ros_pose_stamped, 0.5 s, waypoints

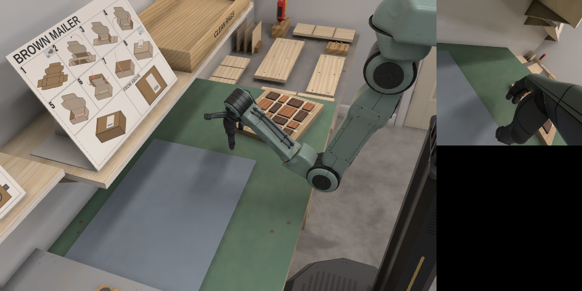R 543 -133 94, 0 0 -100, 37 -93 0, 68, tips 19 12 149, 31 99 150, 8 100 150, -13 49 79. Base. Camera 122 996 1050, 30 -71 -64, -93 -36 -3
pose: {position: {x: 0.5430, y: -0.1326, z: 0.0945}, orientation: {x: -0.982, y: -0.190, z: -0.002, w: 0.001}}
gripper: {position: 0.0683}
thumb: {thumb_x: 0.0194, thumb_y: 0.0122, thumb_z: 0.1486}
index: {index_x: 0.0309, index_y: 0.0994, index_z: 0.1498}
middle: {middle_x: 0.0081, middle_y: 0.0999, middle_z: 0.1498}
ring: {ring_x: -0.0133, ring_y: 0.0488, ring_z: 0.0795}
base: {forward: 0.0000, left: 0.0000, turn_left: 0.000}

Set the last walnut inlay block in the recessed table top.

finished: true
